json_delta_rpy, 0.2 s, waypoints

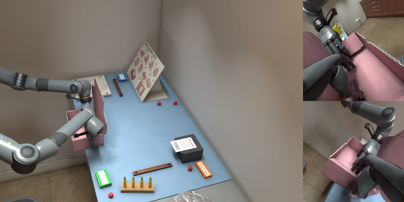R 579 -64 904, 1 6 -100, 1 100 6, 46, tips 17 18 123, 27 81 125, 6 82 124, -16 81 121. L 585 73 879, 2 0 -100, -7 100 0, 70, tips 17 -4 124, 28 -91 125, 6 -91 124, -17 -91 121. Base. Camera 467 -1267 2059, 27 75 -60, 95 -31 4

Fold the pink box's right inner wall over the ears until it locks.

{"right": {"position": {"x": 3.2, "y": -3.1, "z": -6.0}, "rotation": {"roll": -0.4, "pitch": 0.0, "yaw": 0.0}, "grip": 0.42, "thumb": {"thumb_x": 0.0, "thumb_y": 3.5, "thumb_z": 0.0}, "index": {"index_x": 0.1, "index_y": -3.9, "index_z": 0.0}, "middle": {"middle_x": 0.0, "middle_y": -2.9, "middle_z": 0.0}, "ring": {"ring_x": -0.3, "ring_y": -0.4, "ring_z": 0.0}}, "left": {"position": {"x": -1.3, "y": 2.5, "z": 12.0}, "rotation": {"roll": 0.0, "pitch": 0.6, "yaw": -0.2}, "grip": 0.81, "thumb": {"thumb_x": 0.1, "thumb_y": 5.2, "thumb_z": 0.0}, "index": {"index_x": 0.0, "index_y": -3.1, "index_z": 0.0}, "middle": {"middle_x": 0.0, "middle_y": -4.0, "middle_z": 0.1}, "ring": {"ring_x": 0.0, "ring_y": -3.5, "ring_z": 0.0}}, "base": {"forward": -0.1, "left": 0.0, "turn_left": 0.0}}
